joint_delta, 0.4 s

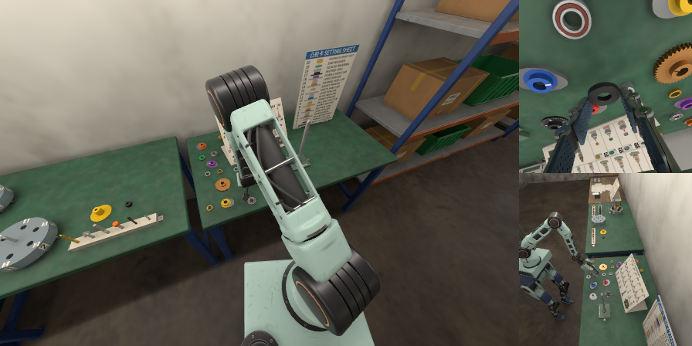R joints -31 52 -9 122 13 -26 9, 539 162 72, 57 5 -82, -9 100 0, 46. Torso joints 433. Base. Camera -4 131 803, 62 -4 -78, -6 -100 0

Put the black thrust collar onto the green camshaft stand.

R599386506520406582485491
